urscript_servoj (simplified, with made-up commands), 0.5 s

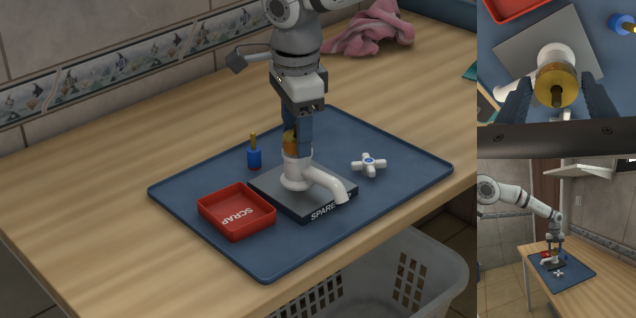R joints 14 33 86 0 62 123, 633 -147 100, 0 -1 -100, 68 -74 1, 53. Torso joints 398. Camera 247 750 698, 40 -74 -54, -89 -45 -6
servoj([0.2490, 0.5676, 1.4973, -0.0058, 1.0739, 2.1516])
rq_move(132)
set_torso([0.398])

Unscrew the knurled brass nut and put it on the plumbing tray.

servoj([0.2488, 0.5688, 1.4956, -0.0057, 1.0756, 2.1463])
rq_move(177)
